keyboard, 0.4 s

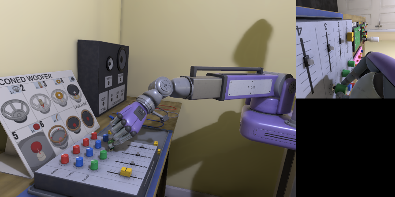R -86 258 531, -72 70 1, -1 0 -100, 0, tips 15 36 121, 16 62 122, 7 32 71, -8 28 65, -17 31 57. Camera 332, 2 22 98, 100 -7 0

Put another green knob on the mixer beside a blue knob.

> d1 f4 thumb -1 -13 5 index -2 14 5
